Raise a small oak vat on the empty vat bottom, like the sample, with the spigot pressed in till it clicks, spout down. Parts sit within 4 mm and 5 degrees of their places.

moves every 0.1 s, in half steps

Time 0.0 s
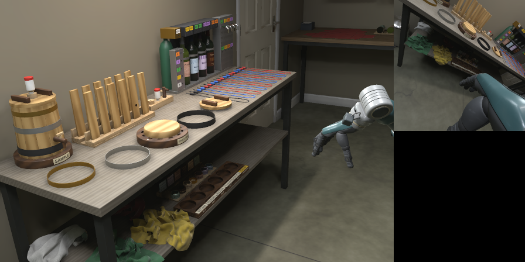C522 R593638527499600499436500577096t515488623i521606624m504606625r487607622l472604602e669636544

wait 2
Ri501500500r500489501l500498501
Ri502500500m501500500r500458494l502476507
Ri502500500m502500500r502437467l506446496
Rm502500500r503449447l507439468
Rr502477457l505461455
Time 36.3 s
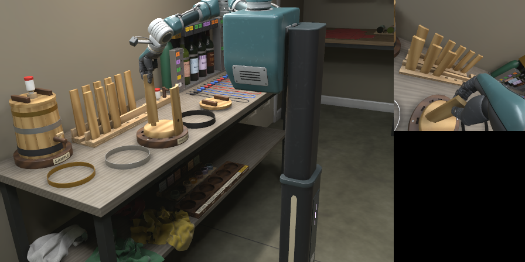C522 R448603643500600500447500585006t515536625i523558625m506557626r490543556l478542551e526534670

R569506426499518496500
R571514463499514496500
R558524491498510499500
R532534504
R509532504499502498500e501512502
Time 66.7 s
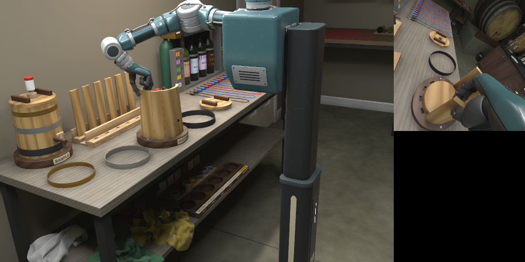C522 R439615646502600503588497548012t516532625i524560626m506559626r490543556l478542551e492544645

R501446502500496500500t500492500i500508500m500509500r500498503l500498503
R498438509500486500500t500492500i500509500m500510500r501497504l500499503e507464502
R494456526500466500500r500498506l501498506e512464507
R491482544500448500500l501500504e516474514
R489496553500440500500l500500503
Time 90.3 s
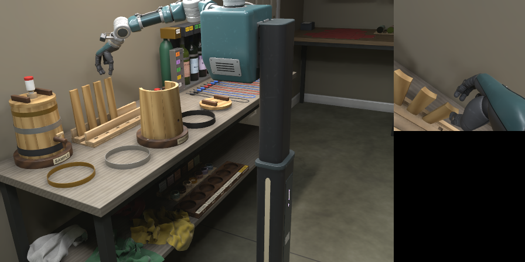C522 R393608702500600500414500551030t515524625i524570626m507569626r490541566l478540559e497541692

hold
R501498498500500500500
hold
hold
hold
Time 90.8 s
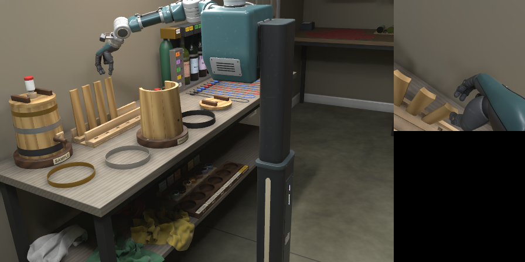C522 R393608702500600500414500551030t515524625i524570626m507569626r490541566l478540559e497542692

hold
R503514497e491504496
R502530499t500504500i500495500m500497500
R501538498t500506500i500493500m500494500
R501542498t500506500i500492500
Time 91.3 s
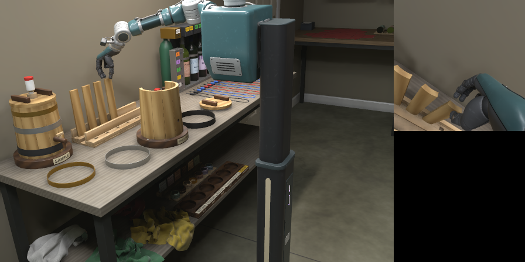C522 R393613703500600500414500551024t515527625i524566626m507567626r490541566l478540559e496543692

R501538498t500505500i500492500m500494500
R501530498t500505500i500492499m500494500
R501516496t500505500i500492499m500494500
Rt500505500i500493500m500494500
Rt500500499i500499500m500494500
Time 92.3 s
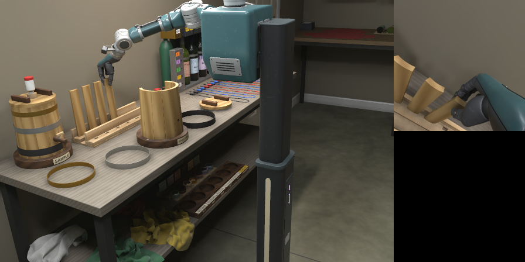C522 R393620703500600500414500551007t515534625i524555627m506556626r490541564l479540558e495547691

R501496498t502517494r500500497
R501480498r500500497l500500498
R503462495l500500498
R505440495r500500497l500501498e502470501
R509430494502494499500e509464504
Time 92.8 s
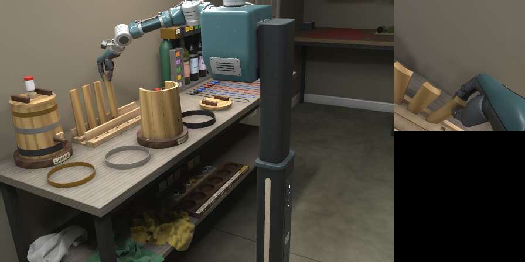C522 R393613703499600500414500551006t514534625i524555626m506556625r491540560l479540554e496543692

R526442483502476499500r500501497l500501498
R549466473500456500500
R563484471500444500500
R568494468500438500500r499501498l500501498
R569500463500436500500e566520530
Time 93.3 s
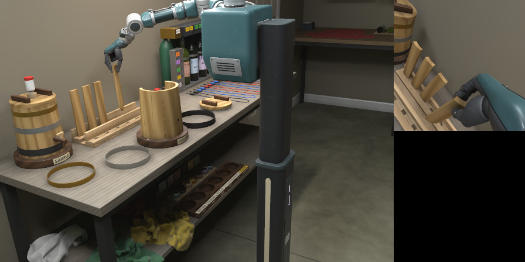C522 R406604697499600500401499514006t514534625i524555626m506556625r490541557l479541552e512541701

R568500461500436500500e558520524
R568498461500436500500
R568500461499436498500
R567500464499436498500
R565500464500436500500
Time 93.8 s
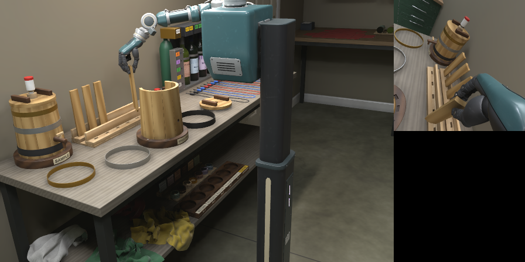C522 R424604688499600500410500456006t514534625i524555626m506556625r490542556l478542551e526547706

R565500464500436500500
R565500464499436498500e518512504
R565500464499436498500e511506503
R563500465499434498500e509506502
R565502464499434498500
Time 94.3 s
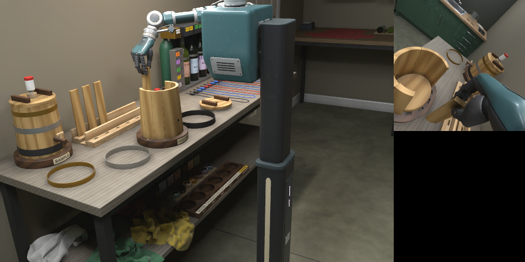C522 R442604680499600500451500413006t514534625i524555626m506556625r490542556l478542551e532550707

R563500465500436500500
R560508468499442498500
R553518472501450498500
R532530479501468498500
R512536489
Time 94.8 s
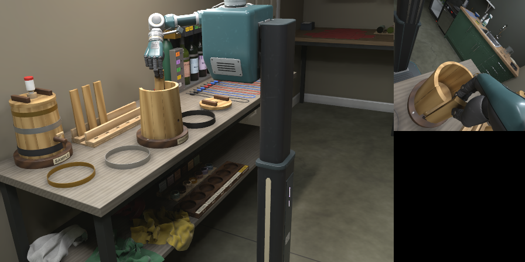C522 R456607673499600500496500400006t514534625i524555626m506556625r490542556l478542551e533553707

R503524495
hold
R501498496500500500500
R501498496
hold
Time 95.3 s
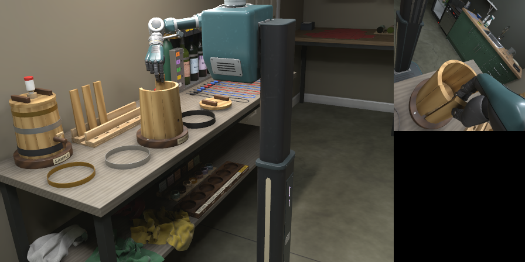C522 R456610673500600500497500400006t514534625i524555626m506556625r490542556l478542551e533554707

hold
hold
R502504499495506497500e500500500
R503508503492512492500
R503510503
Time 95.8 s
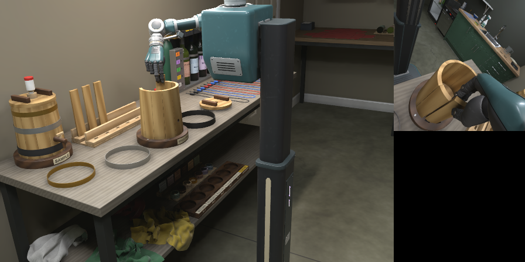C522 R456611674503600496493497400006t514534625i524555626m506556625r490542556l478542551e533554707

R501510498
R501508496500500500500
R501508496
R501512498
R501516498
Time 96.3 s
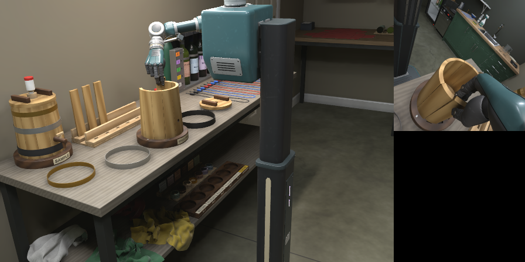C522 R456614674504600495492496400006t514534625i524555626m506556625r490542556l478542551e533556707

R501518496
R501518496
R501512496
hold
Rt504517495r500501500
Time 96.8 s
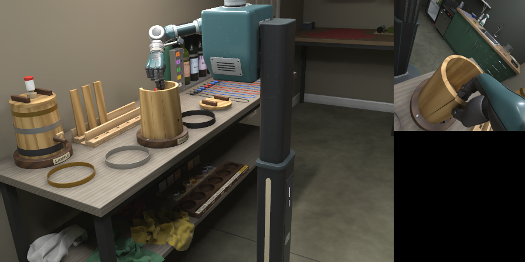C522 R456618673503600495492496400006t514534625i524554626m506556625r490542556l478542551e532557707

hold
Rt503513496i498492497m500494497
Rt501504499i499497499m500498499
R501500498t500499500i500501500m500501500r500499500
Rt500499500i500502500m500502500
R501496498t500499500i500502500m500502500
R503484497t500498500i500502500m500502500
R501466496t500495500i500506500m500505500r500500501l500499501
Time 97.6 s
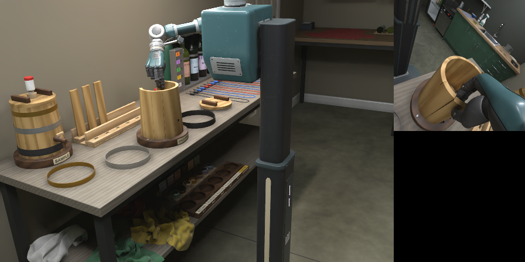C522 R457616673504600496492496400012t514531625i524558627m506559626r490542556l478542551e533557707

R495446495500506500500t501491500i499513500m500510500r500498503e501474502
R481436492500514500500i499512499m500510500r500499506l501498505
R452454490502532499500t501497500i500507499r500499504l501499504
R422482485502550499500
R407498483502560499500r500501504l500499504
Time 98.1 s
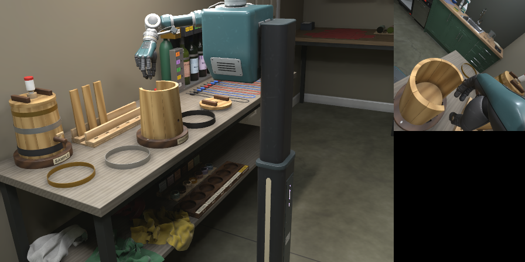C522 R444605671503600496464497407031t515524625i524570626m506569626r490540561l479540556e529552707

R405502484502562499500r500500504l500499504e461490492
R407502483502562501500r500501503l500499503e458484490
R407500483502562501500r500500502e455482487
R406500481502562501500e448478483
R404500482502562501500e438474477
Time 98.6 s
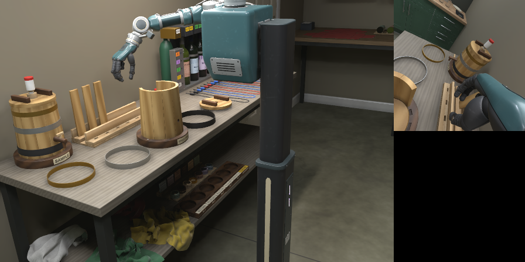C522 R418606667502600497419499442031t515524625i524570626m506570626r490540566l478539559e516547703

R404500482502562501500e432470470
R406502481502562501500e426466462
R406500481502562501500e419464451
R406500481502562501500e414466440
R406500481502564501500
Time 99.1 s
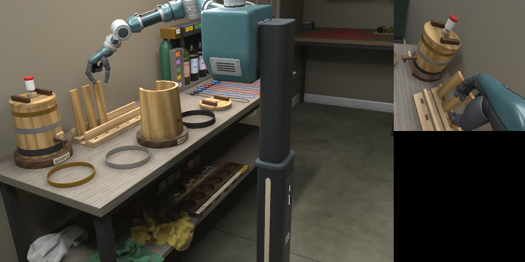C522 R392607663501600498400501496031t515524625i524570626m506570626r490540566l478539559e496538691

R406502481502564501500
R405502484502562501500
R409504485504560499500
R426502484504550499500
R447500487502538501500
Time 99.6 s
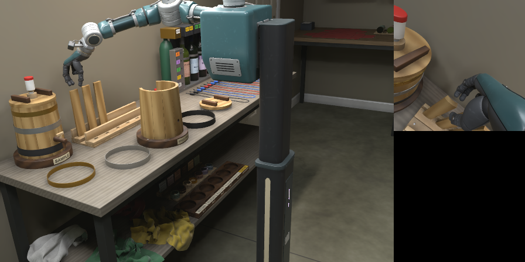C522 R369608659500600499411501546031t515524625i524570626m506570626r490540566l478539559e473540666

R476500494502522501500
R495500497
hold
hold
hold
hold
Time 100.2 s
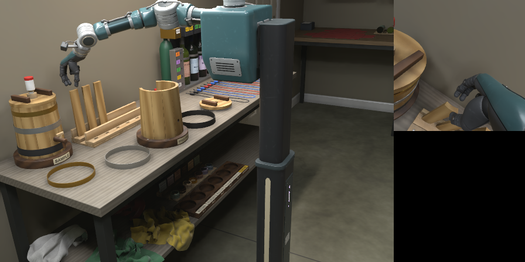C522 R367608659500600500415500552031t515524625i524570626m506570626r490540566l478539559e469542660

R502514499
R501530502t500505500i500497500m500497500e495540497
R501542502t500507500i500494500m500494500e498552499
R502546501e497548495
R503540497t500506500i500494500m500494500e494546493
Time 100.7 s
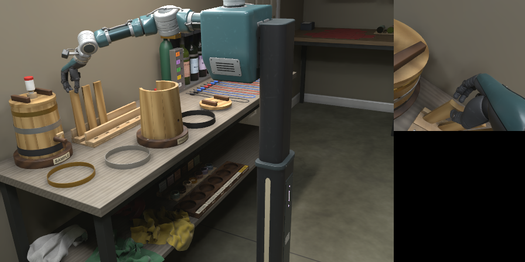C522 R366616660500600500414500552020t515530625i524565626m506565626r490540566l478539559e469550660

R503530495t500506500i500494500m500494500e496540493
R503518497t500506500i500494500m500494500
R504506499500500500500t500506500i500494500m500494500
Rt500501499i500494499m500494499
Rt500506498i499497499m500498499
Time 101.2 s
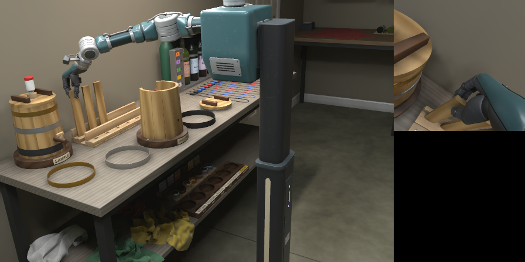C522 R366620660500600500414500552008t515534626i524558626m507557626r490540566l478539559e469555660

Rt501512496i499496498m499497498r500500498l501501499
Rt502519494i498495498m499495497r500500497l501501497
Ri498493497
Rm500493496r500500497l501500497
Ri499492497r500500497
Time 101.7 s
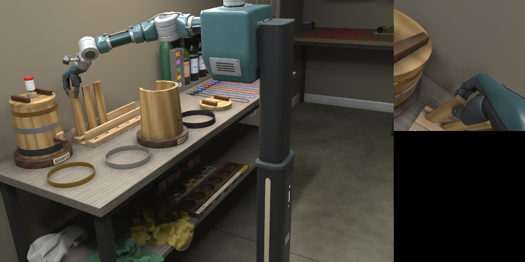C522 R366620660500600500414500552007t515536625i523558625m506558625r490540562l479539556e469555660

Rl500500498
R503488497m499493497r500500497l500500498
R503472497e501500502
R503450495r500501497l500501498e501492504
R507432494e502474508
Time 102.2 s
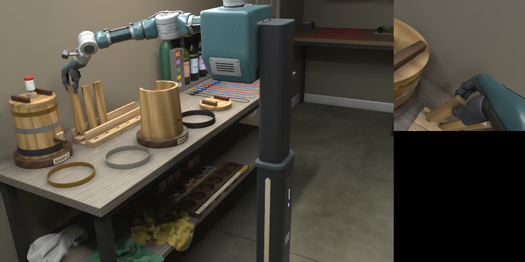C522 R366613659500600500414500552007t515536625i524558625m506558625r490541558l479540553e470554662

R523432486500496500500
R552454468500492500500r499501498l500501499
R566478466500478500500
R561492480500456500500
R549498491499440498500e551500559
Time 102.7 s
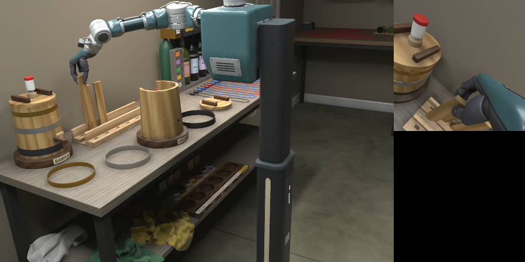C522 R380604654499600500405499530007t515536625i524558625m506558625r490542556l478541551e479547677

R541500498499436498500
R538498496500436500500
R538498496498436501500
R541500498498436501500
R541500498500436500500
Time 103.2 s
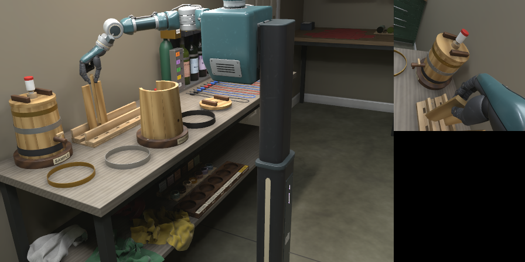C522 R390604654500600499404500471007t515536625i524558625m506558625r490542556l478541551e491551688

R538500496500436500500e518528512
R538500496500436500500e510526506
R539500498500436500500e504524501
R541500498500436500500e497522497
R540498496500436500500e492516492
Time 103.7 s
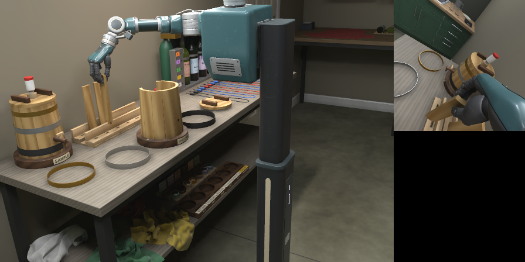C522 R401604655500600499438499422007t515536625i524558625m506558625r490542556l478541551e494557690

R540500494500434500500
R538498494502434499500
R538500496502436499500
R538498496500436500500
R538498496500436500500e474494478
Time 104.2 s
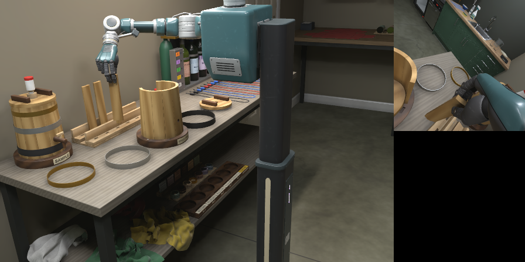C522 R411604654500600498494498400007t515536625i524558625m506558625r490542556l478541551e490560687

R536498495502436499500e471482477
R536498495502436499500e473486476
R536498495502436499500e473490476
R536498497502436499500e480492478
R538498496502438499500e483494484
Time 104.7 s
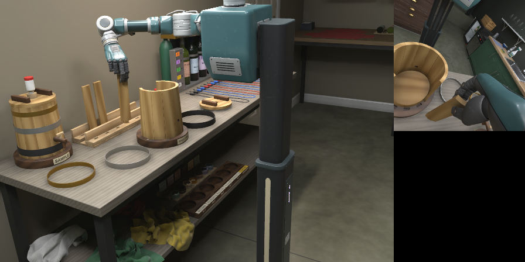C522 R421603655501600499551499414007t515536625i524558625m506558625r490542556l478541551e485556682

R538500494502438499500e486486487
R536498495502436499500e489468488
R534496495502436499500t501516495r500501499l500501499e492452492
R536498495502436499500
R536498497500436500500
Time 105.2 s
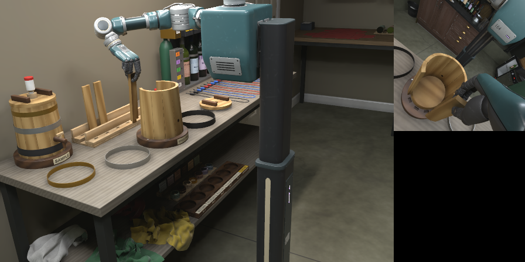C522 R430603654501600501591500458007t515536625i524558625m506558625r490543556l478542551e483549680

R536504497500438500500
R532510498500444500500
R526520495502458499500
R513532495502480499500
R505532495
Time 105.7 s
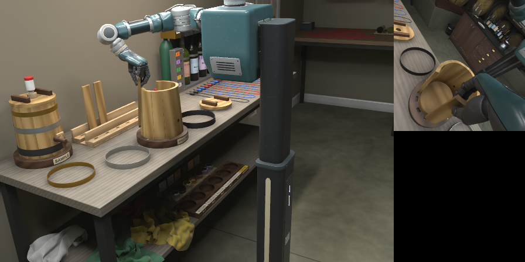C522 R437609654501600501600500494007t515536625i524558625m506557625r490543556l478542551e484550682

hold
hold
hold
R499512502503492497500e487492489
R497518505506486492500e480486480
